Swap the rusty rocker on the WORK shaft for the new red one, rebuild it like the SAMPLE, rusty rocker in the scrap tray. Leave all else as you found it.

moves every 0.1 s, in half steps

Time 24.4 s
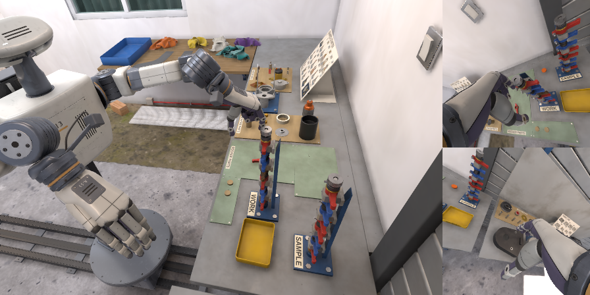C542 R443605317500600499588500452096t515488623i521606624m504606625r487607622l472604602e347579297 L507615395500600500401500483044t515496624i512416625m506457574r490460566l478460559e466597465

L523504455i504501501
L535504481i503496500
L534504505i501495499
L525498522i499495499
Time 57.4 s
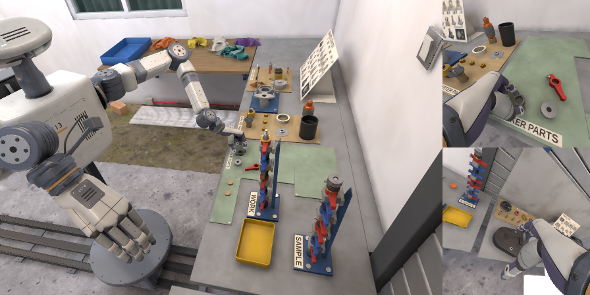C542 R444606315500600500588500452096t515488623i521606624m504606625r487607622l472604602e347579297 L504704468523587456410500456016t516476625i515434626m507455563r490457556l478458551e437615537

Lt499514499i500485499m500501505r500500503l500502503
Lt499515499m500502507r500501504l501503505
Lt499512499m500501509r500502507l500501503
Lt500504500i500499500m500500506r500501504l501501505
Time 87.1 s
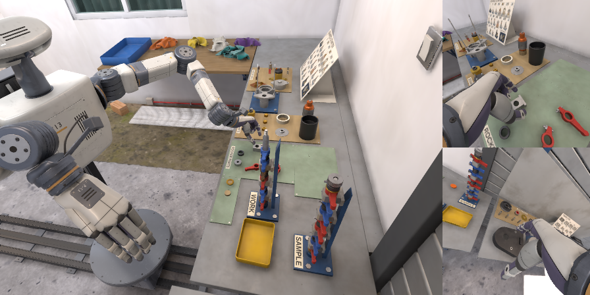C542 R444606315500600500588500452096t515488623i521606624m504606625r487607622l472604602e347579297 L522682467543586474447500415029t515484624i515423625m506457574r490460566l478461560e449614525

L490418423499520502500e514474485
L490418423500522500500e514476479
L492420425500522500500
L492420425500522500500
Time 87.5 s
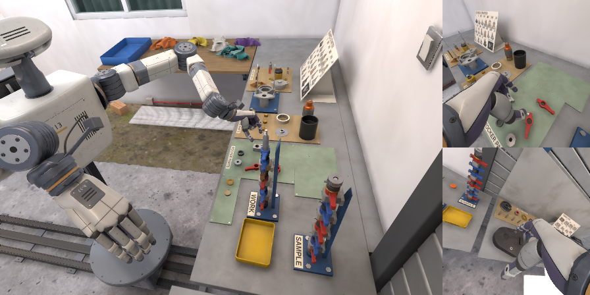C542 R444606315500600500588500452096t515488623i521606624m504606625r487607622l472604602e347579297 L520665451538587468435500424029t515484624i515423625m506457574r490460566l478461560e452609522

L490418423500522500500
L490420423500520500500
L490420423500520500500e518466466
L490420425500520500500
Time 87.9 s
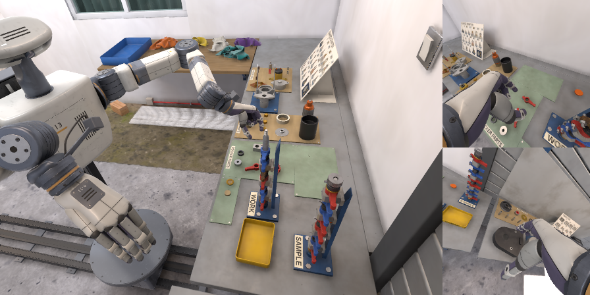C542 R444606315500600500588500452096t515488623i521606624m504606625r487607622l472604602e347579297 L517649435532587462424500435029t515484624i515423625m506457574r490460566l478461560e456603515

L492418425500522500500
L492418423500522500500
L492420423498522499500
L495426422498520499500e516466450
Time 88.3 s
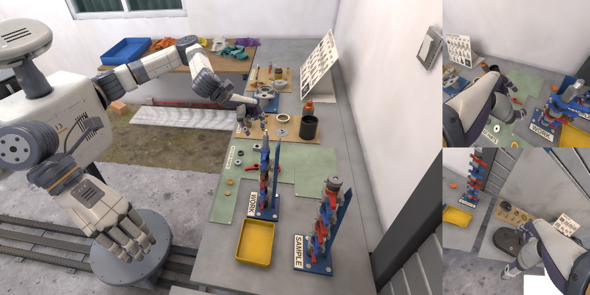C542 R444606315500600500588500452096t515488623i521606624m504606625r487607622l472604602e347579297 L515632419526587458415500447029t515484624i515423625m506457574r490460566l478461560e459597506

L501436421500516500500e516464442
L508462426500512500500e517476440
L518494435e516494442
L523518448e514504450
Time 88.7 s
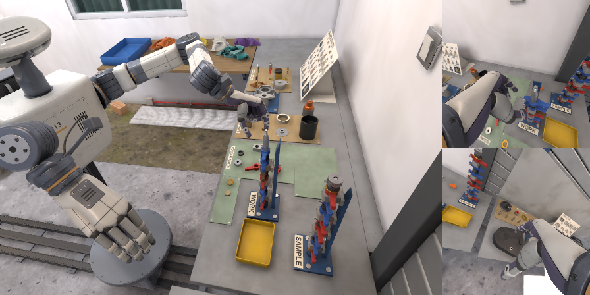C542 R443606315500600500588500452096t515488623i521606624m504606625r487607622l472604602e347579297 L516623403522587455411500455029t515484624i515423625m506457574r490460566l478461560e462592494

L519530462e511508461
L513532475
L509530482
L508526486
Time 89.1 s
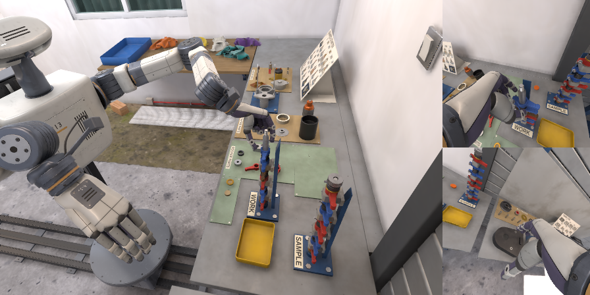C542 R444606315500600500588500452096t515488623i521606624m504606625r487607622l472604602e347579297 L520629397522587455411500455029t515484624i515423625m506457574r490460566l478461560e464594487

L506526485
L505522489
hold
hold
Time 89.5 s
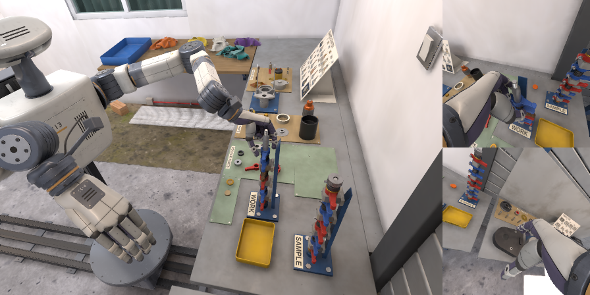C542 R444606315500600500588500452096t515488623i521606624m504606625r487607622l472604602e347579297 L521634395522587455411500455029t515484624i515423625m506457574r490460566l478461560e465596485

hold
hold
hold
Lt500495500i500505500
hold
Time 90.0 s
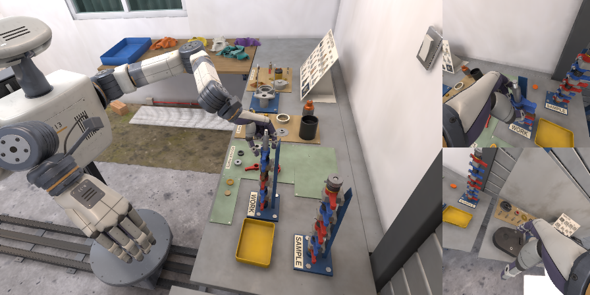C542 R444606315500600500588500452096t515488623i521606624m504606625r487607622l472604602e347579297 L521633395522587455411500455028t515483624i515424626m506457574r490460566l478461560e465596485

Lt500495500i500506500
Lt500496500i500506500
Lt500496500i500506500
Lt500496500i500506500
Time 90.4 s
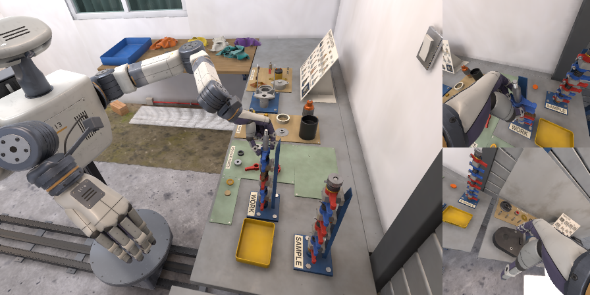C542 R444606315500600500588500452096t515488623i521606624m504606625r487607622l472604602e347579297 L521633395522587455411500455018t515477624i515431626m506457574r490460566l478461560e465596485

Lt500496500i500506500
Lt500496500i500504500
Lt500495500i500501500
Lt500496499i500507498
Lt501490497i502514496m500500498r500500498l501500498
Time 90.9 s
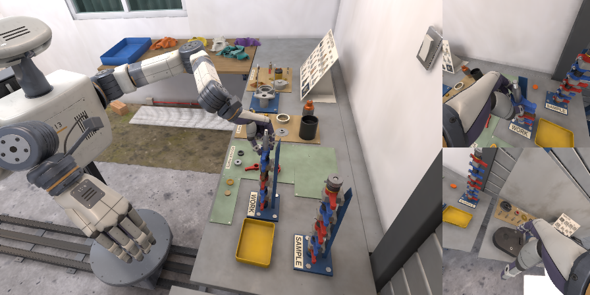C542 R444606315500600500588500452096t515488623i521606624m504606625r487607622l472604602e347579297 L521633395522587455411500455013t515473625i515433626m506457574r490460566l478461560e465596485

Lt501483495i503521494m501500497r500500497
L500490500t501482494i503521493m501500497r500500497l501500497
L498470499m500500497r500500497
L498446499m500500497r500500497l501500498
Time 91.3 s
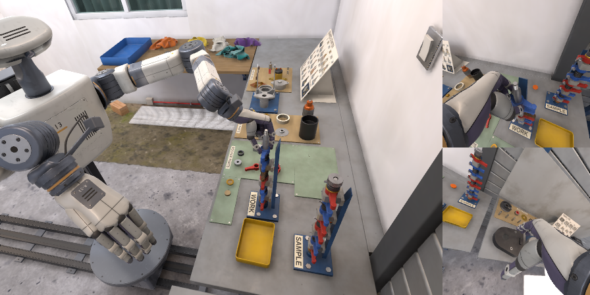C542 R444606315500600500588500452096t515488623i521606624m504606625r487607622l472604602e347579297 L521631395522587455411500455012t514473624i515436626m507457571r490460562l479461557e465595485

L498430499t502481495m500500497r500500497l500500498e493466496
L498422499m500500497r500500497l500500498e491462493
L498420499e492464492
L503422505t503481495m500500497r500499498l500499498e493470496
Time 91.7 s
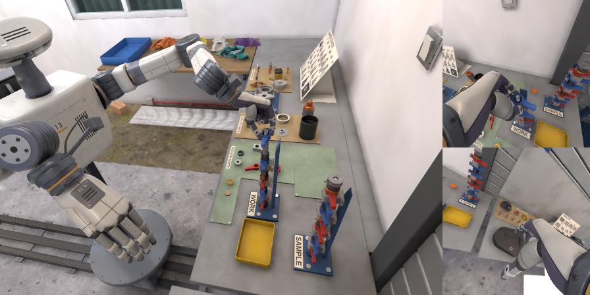C542 R444606315500600500588500452096t515488623i521606624m504606625r487607622l472604602e347579297 L521616395522587455411500455012t514473624i515436626m507457567r490460559l479460554e463588484

L513428514e492472500
L533450532m500500497r500499498l500499498
L557480557
L573514572
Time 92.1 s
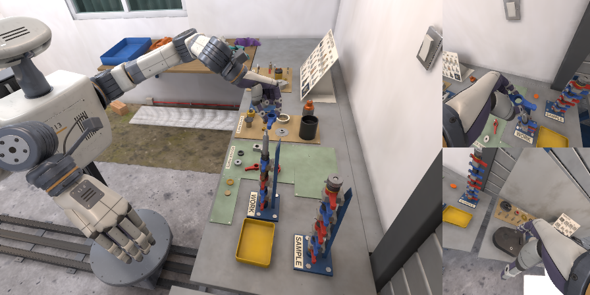C542 R443606315500600500588500452096t515488623i521606624m504606625r487607622l472604602e347579297 L527606401522587455411500455012t515473624i515436625m507457564r490459557l478459552e462585486

L573542574m500499499r500498499l500499499
L561564563e499532539
L545584548e501538534
L535598537e503544528
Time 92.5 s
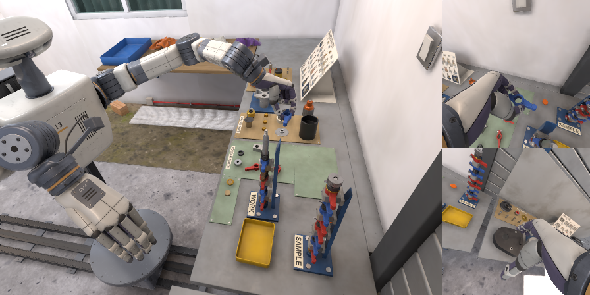C542 R444606315500600500588500452096t515488623i521606624m504606625r487607622l472604602e347579297 L540618414522587455411500455012t515473624i515436625m507456563r490458556l478458551e462592494

L531604531e502544523
L533606532e501542519
L531604531e500540516
L531602531
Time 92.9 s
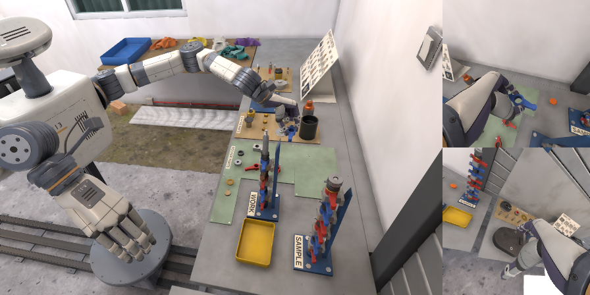C542 R444606315500600500588500452096t515488623i521606624m504606625r487607622l472604602e347579297 L547640421522587455411500455012t515473624i515436625m507456563r490457556l478458551e463601498

L531604531
L531602531
L531604531
L531602531e502536492
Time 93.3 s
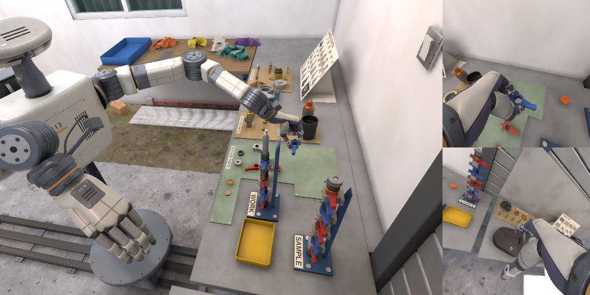C542 R444606315500600500588500452096t515488623i521606624m504606625r487607622l472604602e347579297 L553661427522587455411500455012t515473624i515436625m507456563r490457556l478458551e463611498

L531604531
L527600528
L522600525
L518592517
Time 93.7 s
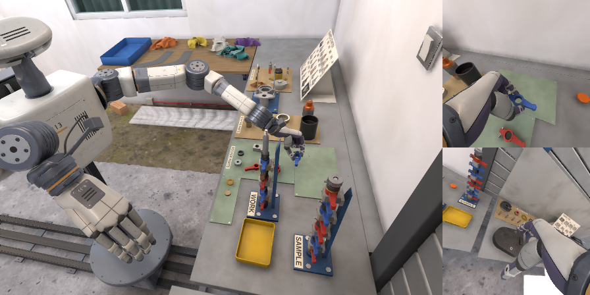C542 R444606315500600500588500452096t515488623i521606624m504606625r487607622l472604602e347579297 L559683433522587455411500455012t515473624i515436625m507456563r490457556l478458551e464620495

L510584509
L505572505e498532477
L501562502e501528475
L500546500e499522481
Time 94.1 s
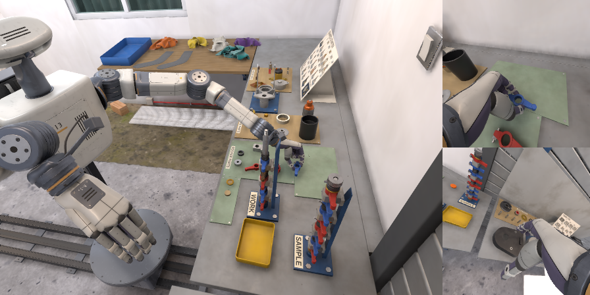C542 R444606315500600500588500452096t515488623i521606624m504606625r487607622l472604602e347579297 L561699435522587455411500455012t515473624i515436625m507456563r490457556l478458551e464627489

L498532499e499516487
L500516500
hold
hold
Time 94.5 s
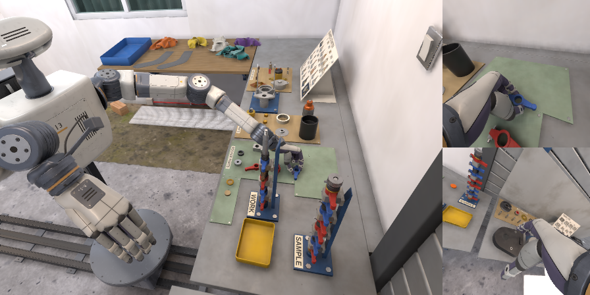C542 R444606315500600500588500452096t515488623i521606624m504606625r487607622l472604602e347579297 L561703435523587455411500455012t515473624i515436625m507456563r490457556l478458551e464630487

hold
Lt501485496i502514496
Lt501495499i501505499
Lt500501500i500499500
Lt500503500i500497500
Lt500505500i500495500
